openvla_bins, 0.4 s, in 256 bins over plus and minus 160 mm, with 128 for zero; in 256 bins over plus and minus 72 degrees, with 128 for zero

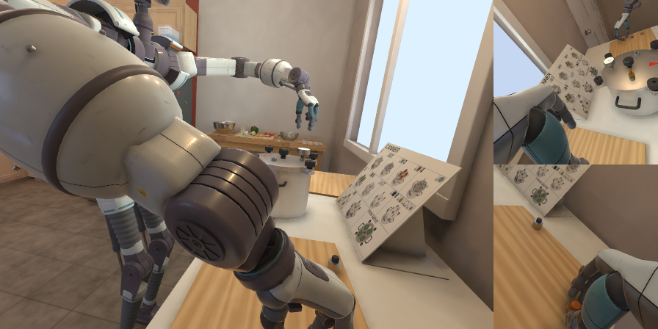R 70 250 317, -9 97 25, 98 4 21, 22, tips 22 37 153, 34 79 154, 9 79 154. L 270 -181 1104, -9 97 23, -45 -25 86, 37, tips 21 -19 154, 21 -97 155, 9 -55 93. Base. Camera 1213, 8 -97 -24

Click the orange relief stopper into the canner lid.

128 128 128 128 128 128 20 128 135 127 128 124 128 128 122 128 128 128 128 128 128 128 78 128 128 128 128 128 128 128 128 128 128 128 128
